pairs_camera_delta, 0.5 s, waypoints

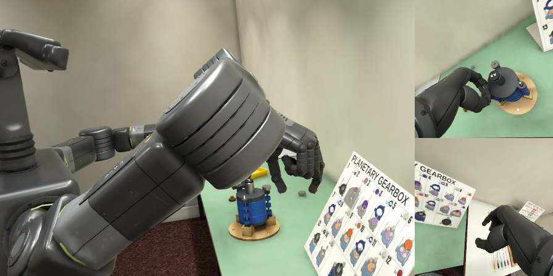R 151 80 735, 12 96 24, 94 -3 -35, 21, tips 15 22 124, 15 72 126, 6 44 74, -10 40 66, -22 39 59. L 100 146 1378, 12 96 24, -93 19 -30, 17, tips 15 -30 124, 24 -62 125, 6 -63 125, -10 -43 56, -22 -42 51. Base. Camera 628, -12 -96 -24

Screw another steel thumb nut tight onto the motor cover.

R: position x=+0 y=+0 z=+0 grip=-1 thumb thumb_x=+0 thumb_y=+0 thumb_z=+0 index index_x=+0 index_y=-1 index_z=+0 middle middle_x=+0 middle_y=+0 middle_z=+0 ring ring_x=+0 ring_y=+0 ring_z=+0 little little_x=+0 little_y=-1 little_z=-1 | L: position x=+1 y=+0 z=+1 rotation rx=+0.7 ry=+3.5 rz=+0.5 grip=-15 thumb thumb_x=-5 thumb_y=-7 thumb_z=-2 index index_x=+0 index_y=+2 index_z=+0 middle middle_x=+0 middle_y=+4 middle_z=-1 ring ring_x=+0 ring_y=+0 ring_z=+0 little little_x=+1 little_y=+1 little_z=+1 | base forward=+0 left=+0 turn_left=+0.0
